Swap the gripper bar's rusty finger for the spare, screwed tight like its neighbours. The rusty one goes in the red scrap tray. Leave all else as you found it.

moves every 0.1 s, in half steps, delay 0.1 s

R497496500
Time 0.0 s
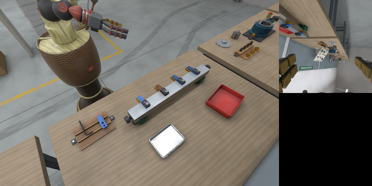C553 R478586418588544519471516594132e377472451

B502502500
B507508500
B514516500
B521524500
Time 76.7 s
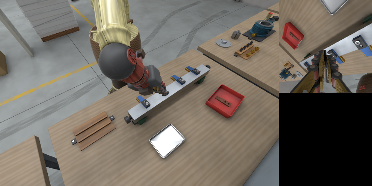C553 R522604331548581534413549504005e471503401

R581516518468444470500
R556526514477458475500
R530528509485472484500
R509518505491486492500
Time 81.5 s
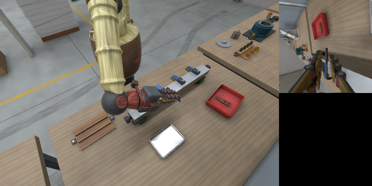C553 R533616330577550539456586476017e467521389

R500470530462492561500
R507472539459490571500
R523480543457490572500
R538492544459490571500
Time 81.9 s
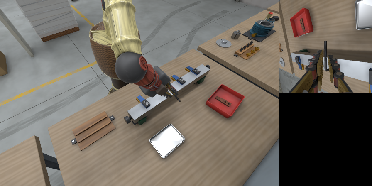C553 R531611334549583527429555457008e475502405

R548514545461492565500
R550530541466494554500
R532540527478496532500
R509538508
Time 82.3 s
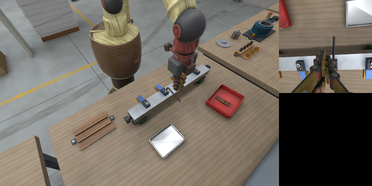C553 R540614343505600504417506445000e490494420

R479522478
R459506456
R432498456
R409500478
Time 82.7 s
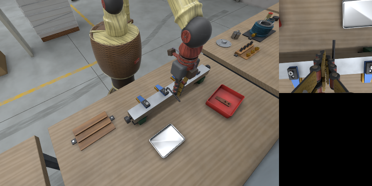C553 R539619341500600500417500444000e492497418

R404496517
R417494557
R452494589
R491496604
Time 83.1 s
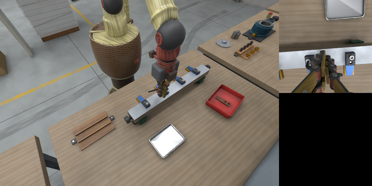C553 R520620341501600500417501444000e483492421

R539498593
R576498568
R597498525
R597498484
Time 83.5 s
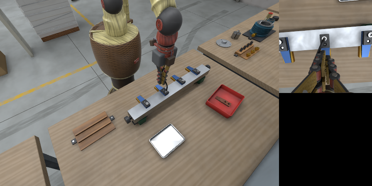C553 R525619359500600499417499444000e484486431

R574498441
R542498414
R495496403
R454496411
